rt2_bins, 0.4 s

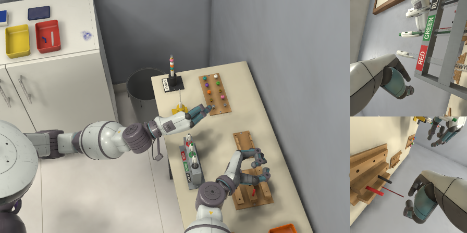R 909 -69 936, 97 -18 -19, 19 98 1, 4, tips 24 40 133, 27 76 135, 8 55 93. L 801 210 936, 92 36 -15, -33 54 -77, 7, tips 21 -39 154, 23 -78 155, 9 -55 93. Base. Camera 416 -693 2241, 17 56 -81, 94 -34 -3

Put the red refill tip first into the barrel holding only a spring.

0 128 128 124 128 128 128 246 128 128 128 128 128 128 128 128 128 128 128 128 128 128 128 240 128 128 128 128 128 128 128 128 128 128 128 128
